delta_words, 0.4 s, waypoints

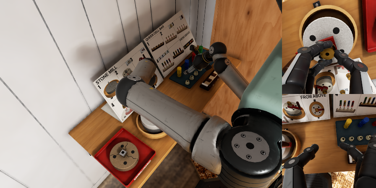R 164 815 880, -45 79 41, 67 -1 75, 48, tips 0 -34 145, 23 96 135, 0 32 147, -23 102 129. L -57 906 686, 1 100 0, -90 1 -43, 26, tips 0 19 144, 23 -1 144, 0 -25 147, -23 3 143. Base. Camera 1038, -10 74 66, 99 13 0

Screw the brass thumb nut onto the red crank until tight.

R right 0 tipaway 0 close 1t500500500i500504496m500500500r500500500 L right 2 away 2 cw 51 close 14t500487494i500501499m500513496r500500500 B500499500
